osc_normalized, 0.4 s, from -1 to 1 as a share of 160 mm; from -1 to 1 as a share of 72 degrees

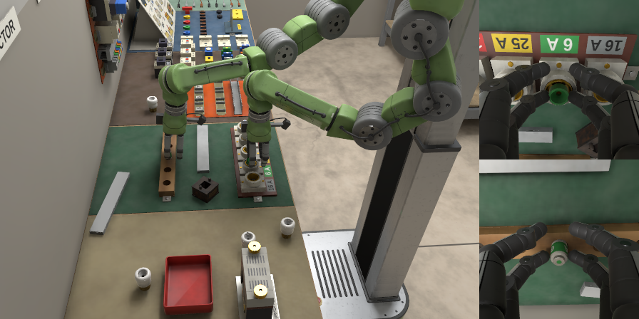R 644 -11 48, 10 0 -100, 0 100 0, 23, tips 19 -20 146, 18 19 146, -18 18 147, -18 -20 146. L 396 54 59, 0 0 -100, 0 100 0, 20, tips 19 18 147, 18 -18 147, -18 -18 147, -18 19 147. Base. Camera 549 1083 927, -8 -76 -64, -100 8 2

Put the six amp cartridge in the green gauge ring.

[0.001, 0.001, 0.017, 0.000, 0.000, 0.000, 0.88, 0.000, 0.047, -0.014, 0.000, -0.064, -0.025, 0.000, -0.068, -0.024, 0.000, 0.068, -0.024, -0.003, 0.000, -0.004, 0.000, 0.000, 0.000, 0.44, 0.000, 0.027, 0.000, 0.000, -0.029, 0.000, 0.000, -0.062, 0.006, 0.000, 0.060, 0.006, 0.000, 0.000, 0.000]
